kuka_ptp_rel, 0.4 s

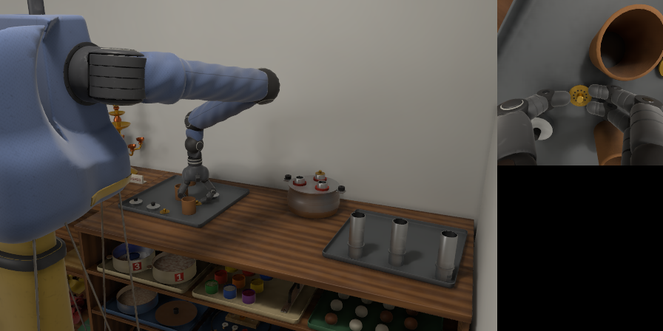R joints 82 17 -113 89 -64 -8 35, 738 -7 9, 1 0 -100, -60 80 0, 26, tips 0 -27 158, 15 22 160, -15 22 160. Torso joints 825. Base. Camera -838 -1066 823, 84 43 -32, 46 -89 -1

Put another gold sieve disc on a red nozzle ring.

PTP_REL {A1 1.41, A2 0.71, A3 0.96, A4 1.80, A5 -1.51, A6 0.59, A7 0.99}
GRIP(11.3)
SET_index({index_x 0.0, index_y -1.2, index_z -0.3})
SET_middle({middle_x 0.0, middle_y -1.3, middle_z -0.3})
